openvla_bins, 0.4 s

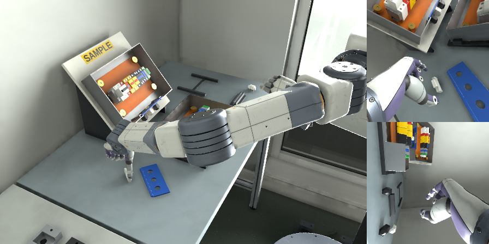R 323 -127 1373, -33 -21 92, -89 -25 -38, 17, tips 15 24 124, 15 69 126, 7 43 74, -10 41 66, -22 39 59. L -183 136 1141, -1 81 59, 38 55 -75, 53, tips 15 0 125, 15 -93 126, 6 -44 74, -10 -40 66, -21 -39 60. Base. Camera 837, 0 -81 -59

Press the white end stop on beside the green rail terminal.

128 128 128 128 128 128 44 128 128 128 128 128 128 128 128 128 128 128 128 128 128 128 129 129 130 128 130 129 143 128 128 128 128 128 128 128 128 128 128 128 128 128 128 128 128 128 128
